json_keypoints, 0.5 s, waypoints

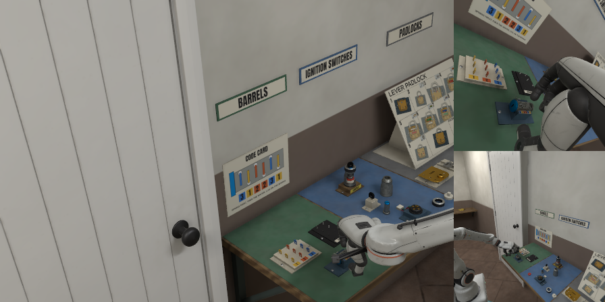R 486 142 62, 29 -11 -95, 90 -31 31, 33, tips 22 29 160, 22 104 162, 9 62 106, -14 57 94, -30 55 85. Base. Camera -526 939 1144, 79 -36 -49, -45 -89 -8
{"arm": {"points": [450.8, 154.6, 176.5, 462.4, 149.8, 54.2, 509.7, 133.5, 70.7], "thumb": [22.2, 28.7, 160.3], "index": [22.2, 103.8, 161.7], "middle": [9.2, 61.5, 105.6], "ring": [-14.4, 56.6, 93.5], "little": [-30.2, 55.5, 84.6]}, "base": [0.0, 0.0, 0.000]}

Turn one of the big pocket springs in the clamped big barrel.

{"arm": {"points": [456.8, 159.7, 150.2, 468.1, 155.0, 27.9, 515.9, 138.7, 44.5], "thumb": [22.4, 28.6, 160.3], "index": [22.2, 104.3, 161.8], "middle": [9.2, 61.6, 105.8], "ring": [-13.7, 56.7, 93.1], "little": [-29.9, 55.8, 84.0]}}
